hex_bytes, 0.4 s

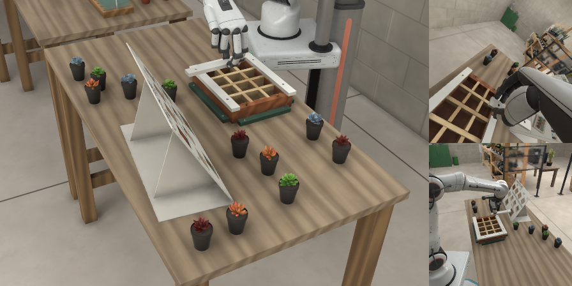R 58 758 1436, -2 100 -1, 47 0 -88, 23, tips 22 42 177, 33 86 178, 9 86 178, -14 60 79, -31 60 72. Base. Camera 914, 1 60 80, 100 -1 0

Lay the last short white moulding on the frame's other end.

B4DACB91F7F37F5823F16800800800800800800800800800800800800800800800800800800
